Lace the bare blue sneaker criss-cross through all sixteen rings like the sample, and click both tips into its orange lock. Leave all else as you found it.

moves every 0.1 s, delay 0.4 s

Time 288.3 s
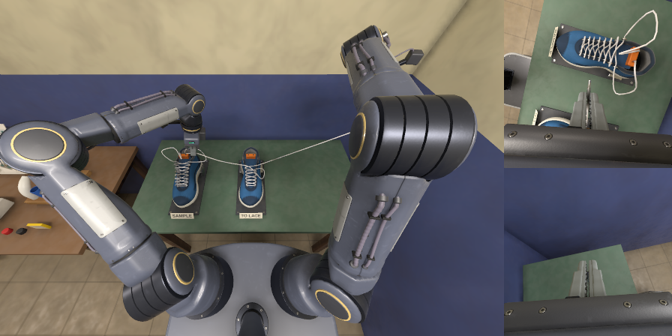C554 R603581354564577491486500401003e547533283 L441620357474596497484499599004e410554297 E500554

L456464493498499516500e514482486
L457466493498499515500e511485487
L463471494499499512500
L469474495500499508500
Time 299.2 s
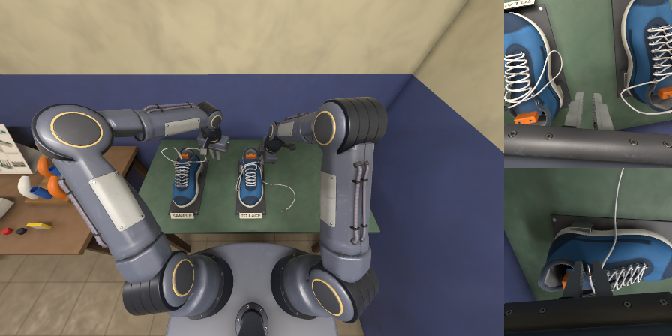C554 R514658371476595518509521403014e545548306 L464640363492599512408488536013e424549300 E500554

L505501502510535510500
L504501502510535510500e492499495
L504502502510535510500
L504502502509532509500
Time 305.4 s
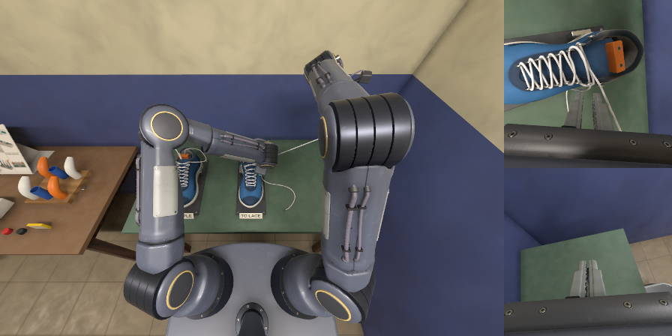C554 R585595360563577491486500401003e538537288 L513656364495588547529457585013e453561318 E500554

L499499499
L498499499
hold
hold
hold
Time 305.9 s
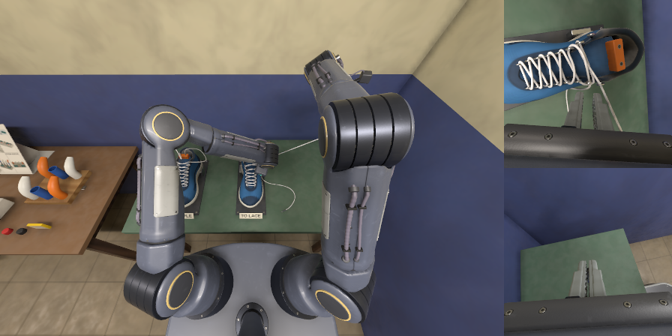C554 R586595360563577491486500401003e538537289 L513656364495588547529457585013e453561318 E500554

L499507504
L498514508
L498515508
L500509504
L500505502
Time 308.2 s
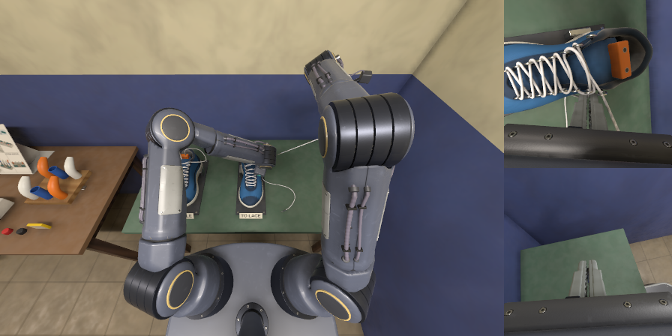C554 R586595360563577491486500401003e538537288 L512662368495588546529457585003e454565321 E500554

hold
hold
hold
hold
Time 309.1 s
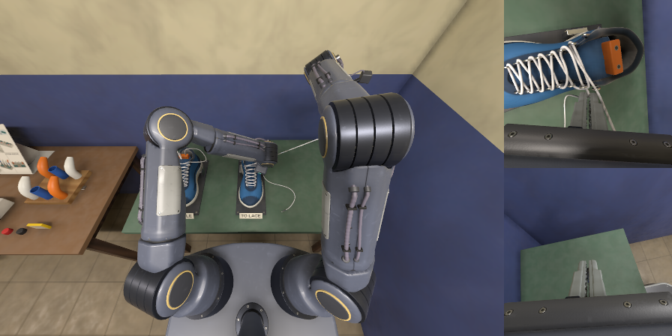C554 R586595360563577491486500401003e538537288 L513659368495588546529457585003e454563320 E500554

R495503499 L500496499
L500496499
hold
hold
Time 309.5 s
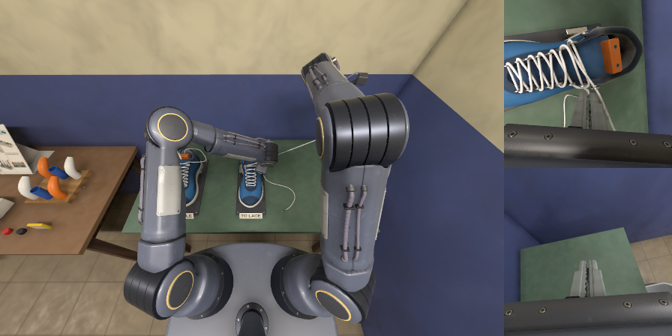C554 R583598361564577491486500401003e536538289 L513658368495588547529457585003e454563320 E500554

hold
hold
hold
hold
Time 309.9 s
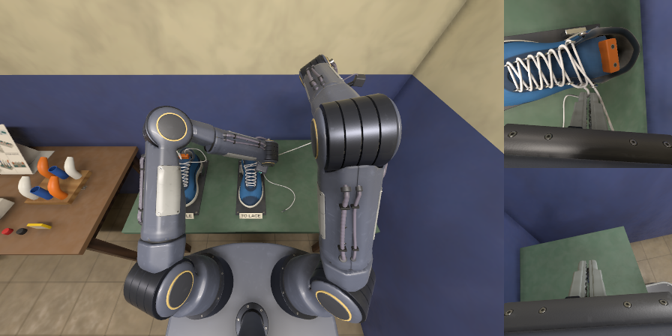C554 R583598361563577491486500401003e536538289 L513657368495588547529457585003e454563319 E500554

hold
L499497499
L498495499e495501501
L498494498
L499495498
L500496498
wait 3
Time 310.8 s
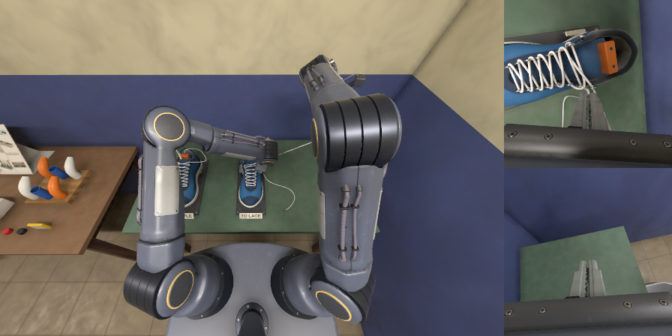C554 R583598361563577491486500401003e536538289 L513656368495588546529457585003e452563319 E500554

hold
hold
R505495498
R510490497
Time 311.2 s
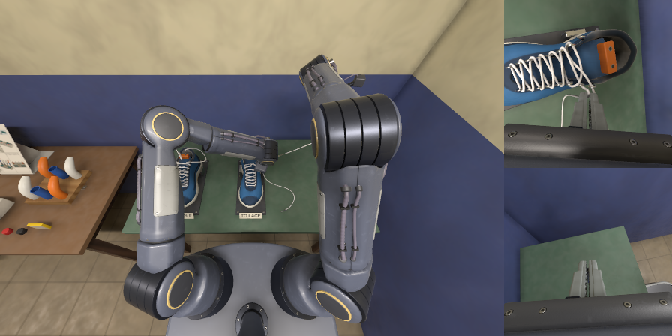C554 R583598361563577491486500401003e536538289 L513656367495588547529457585003e452562319 E500554

R513488497
R512489497
R508492498
hold
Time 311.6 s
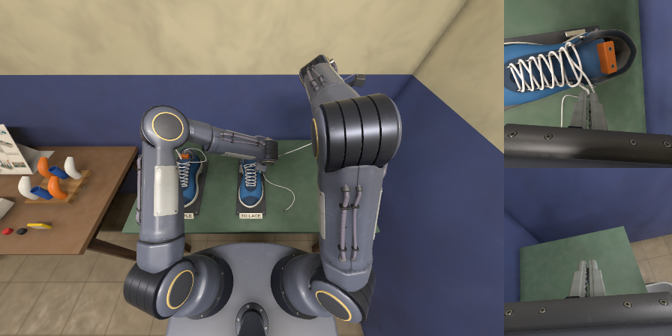C554 R585596360563577491486500401003e537537289 L513656367495588547529457585003e452562319 E500554

hold
hold
hold
hold
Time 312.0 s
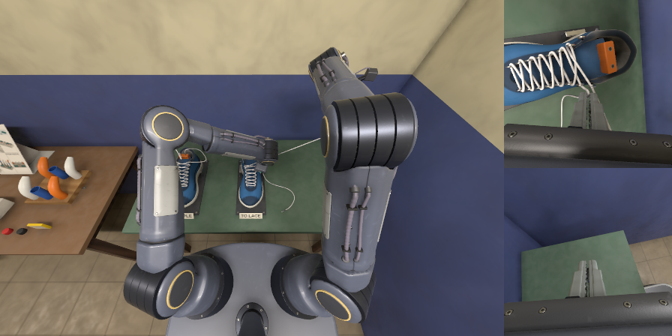C554 R588593360563577491486500401003e539537288 L513656367495588546529457585003e452562319 E500554

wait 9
L500499499500500500510
hold
hold
hold
hold
L500495497
L500490494500500500507
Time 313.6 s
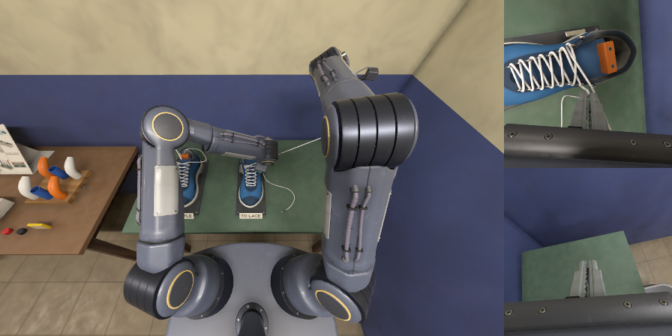C554 R588593360563577491486500401003e539537288 L513655367495588546529457585013e452562319 E500554

L505488483
L513491468
L521499457
L527507454499498499500
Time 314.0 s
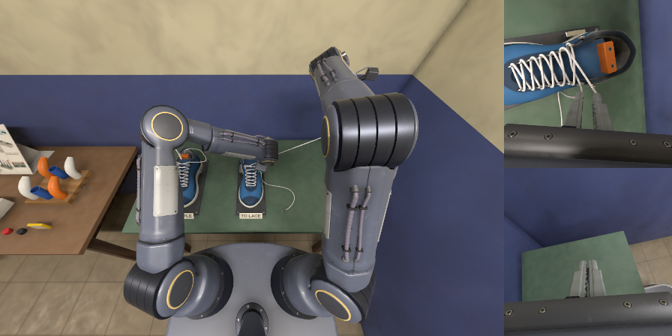C554 R588593360563577491486500401003e539537288 L513653366495589546529457585020e452561318 E500554

L529514458497495499500
L530519462495492498500e532513505
L528523465492488496500e529519508
L525524471490483494500e524521508
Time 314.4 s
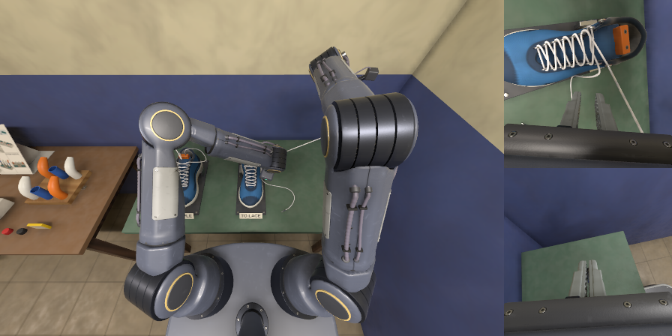C554 R588593360563577491486500401003e539537288 L521653351495589546528457586020e459558315 E500554

L522524477488479494500e519523510
L521525480485476493500
L518526483485476492500
L516528485486477492500
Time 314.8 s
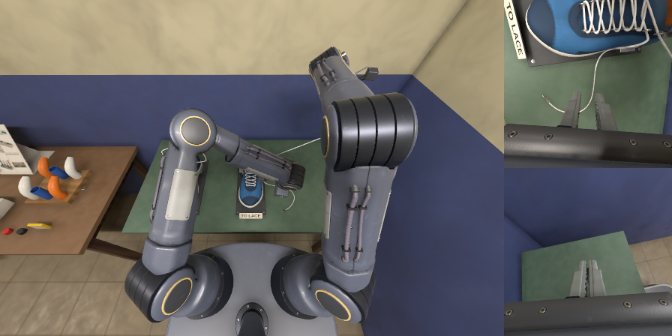C554 R588593360563577491486500401003e539537288 L532662337493593536511465593020e471564317 E500554

L514529487487479493500
L512530489489481494500
L509532492492487495500
L505533494495493497500
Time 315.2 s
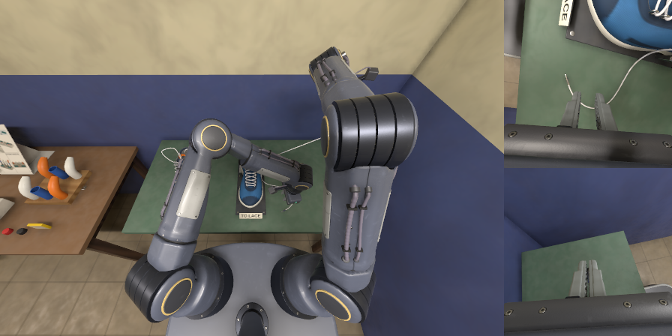C554 R588593360563577491486500401003e539537288 L540673330494599514476485596020e476575322 E500554

L502526497498497499500e505521505
L500511498
hold
hold
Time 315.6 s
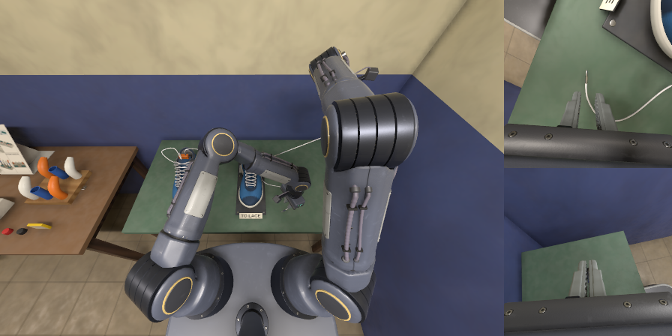C554 R588593360563577491486500401003e539537288 L544688327499600500456500590020e479585325 E500554

L499501500
L500511501
L500520501500499499500
L500519500
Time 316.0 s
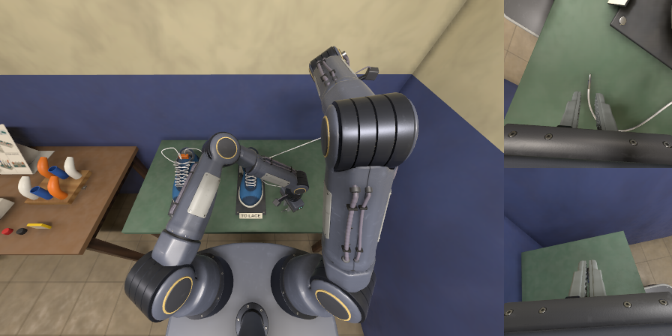C554 R588593360563577491486500401003e539537288 L544690327499600500456500590020e480588326 E500554

L499512499
L499505499
L499502499
hold
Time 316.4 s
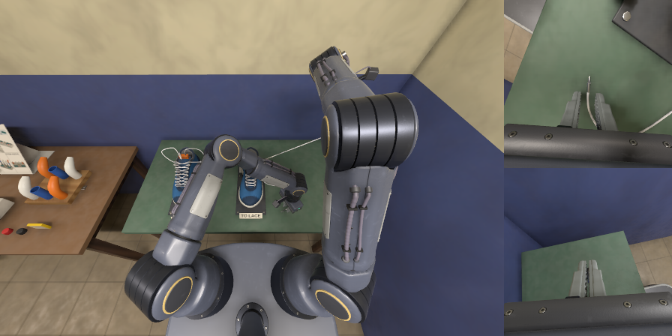C554 R588593360563577491486500401003e539537288 L545697327500600500455500589020e481591326 E500554

hold
L500499500500500500480
hold
hold
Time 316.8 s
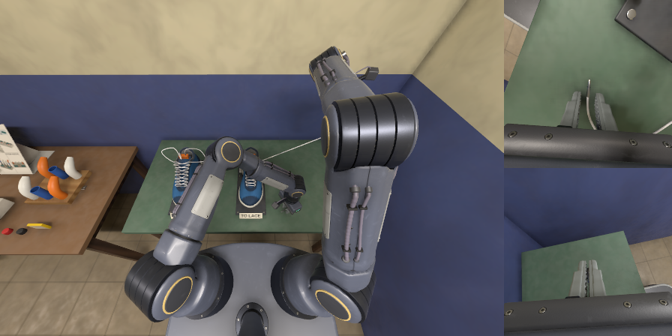C554 R588593360563577491486500401003e539537288 L544698327500600500455500589020e481592327 E500554

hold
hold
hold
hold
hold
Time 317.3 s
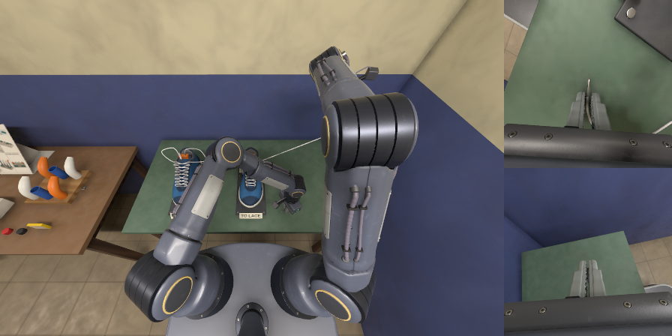C554 R588593360563577491486500401003e539537288 L545698327500600500455500589004e481593327 E500554

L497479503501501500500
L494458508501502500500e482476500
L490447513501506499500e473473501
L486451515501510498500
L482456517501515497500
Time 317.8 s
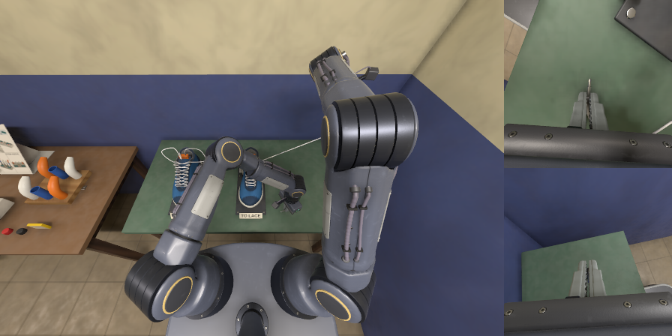C554 R588593360563577491486500401003e539537288 L544695328500600500455500590004e480591326 E500554

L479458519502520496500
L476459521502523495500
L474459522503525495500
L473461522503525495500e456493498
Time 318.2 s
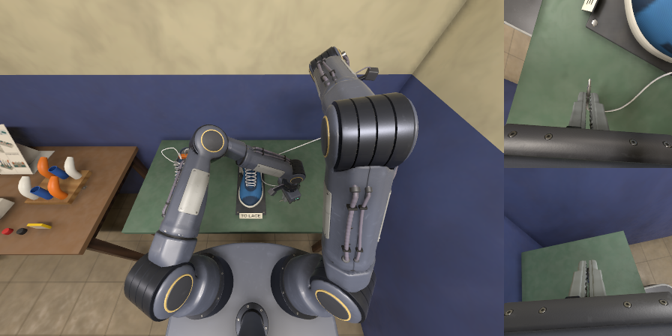C554 R588593360563577491486500401003e539537288 L539675334503600502468500595005e468580326 E500554

L472461523503526495500
L471466524502523495500
L470471525500519494500
L469481527497512494500
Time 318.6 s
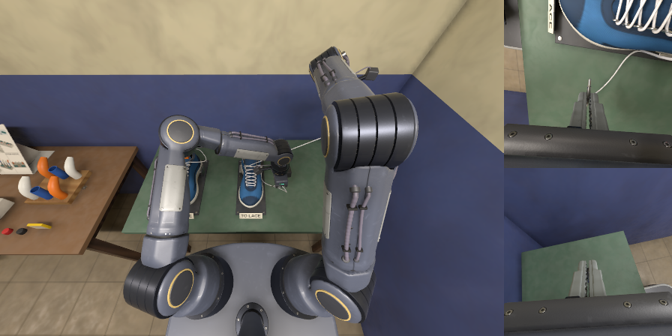C554 R588593360563577491486500401003e539537288 L529658343511599503502497600004e450573325 E500554

L468491529495505494500
L469501530493499495500
L470508529492495495500
L475513524493494496500
